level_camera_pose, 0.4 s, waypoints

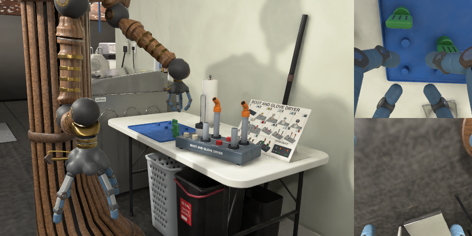R -260 455 901, 0 100 0, 58 0 82, 195, tips 0 -110 179, 109 0 179, 0 109 179, -109 0 179. L 26 361 2059, 9 99 7, -99 8 14, 56, tips 0 38 179, 38 0 179, 0 -38 179, -38 0 179. Base. Camera 547, 0 20 98, 100 -2 0
R435614475500600500558500582195t500500500i500500500m500500500r500500500 L506590765509599507401508514056t500500500i500500500m500500500r500500500 B500500500

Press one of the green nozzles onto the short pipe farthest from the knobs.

L498607787512599508402510518056
